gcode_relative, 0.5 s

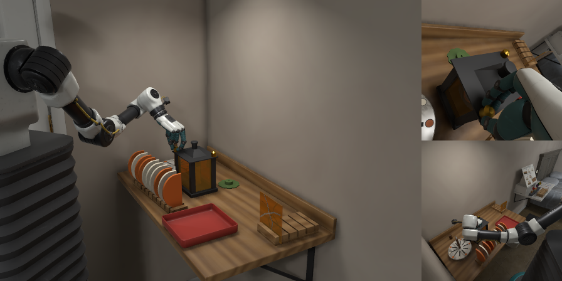R 557 -256 170, 0 0 -100, -2 -100 0, 13, tips 14 33 124, 24 59 126, 6 61 125, -10 43 56, -22 42 51. Base. Camera -753 -986 666, 87 38 -30, 40 -92 -1

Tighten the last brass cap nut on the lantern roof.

G91 G1 X0.8 Y-0.5 Z2.9 A0.3 B-0.3 C8.8 S9.1
M100 (thumb) -7.2 -31.8 14.5
M100 (index) 4.2 17.3 6.8
M100 (middle) 0.5 14.5 6.8
